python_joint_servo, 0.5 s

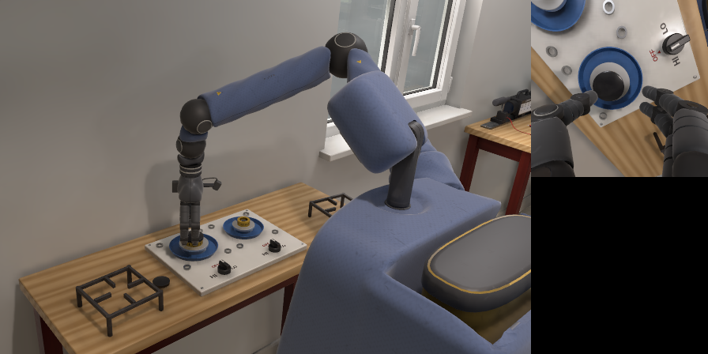R joints 120 21 -120 106 -65 21 27, 738 -45 78, 1 1 -100, -83 56 0, 73, tips 0 -49 177, 15 47 178, -15 47 178. Torso joints 623. Base. Camera -396 716 871, 67 -62 -41, -66 -75 6
arm.servo_j([2.100, 0.369, -2.091, 1.851, -1.128, 0.374, 0.464])
arm.gripper.move(0.073)
arm.move_thumb(0.000, -0.049, 0.177)
arm.move_index(0.015, 0.047, 0.178)
arm.move_middle(-0.015, 0.047, 0.178)
torso.move(0.623)
base.move(0.000, 0.000, 0.000)

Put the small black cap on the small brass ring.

arm.servo_j([2.100, 0.193, -2.033, 1.891, -1.069, 0.373, 0.256])
arm.gripper.move(0.074)
arm.move_index(0.015, 0.048, 0.178)
